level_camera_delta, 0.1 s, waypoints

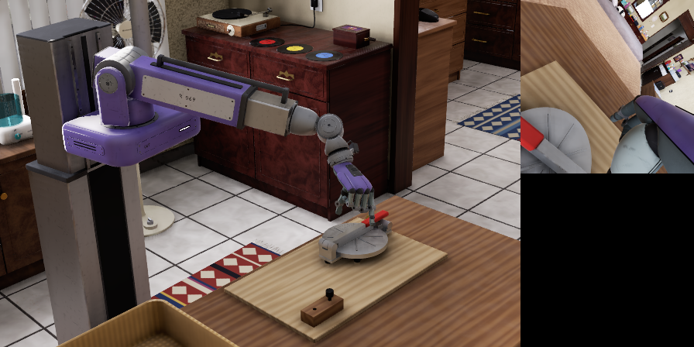R 202 932 1775, -15 97 -18, 66 -4 -75, 64, tips 15 -9 122, 16 103 119, 6 37 89, -9 31 79, -18 32 70. Base. Camera 1054, -2 41 91, 100 4 0

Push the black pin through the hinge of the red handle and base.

R498501494500500500493t501506500i500496501m500500498r500500499l500500499 B500500500
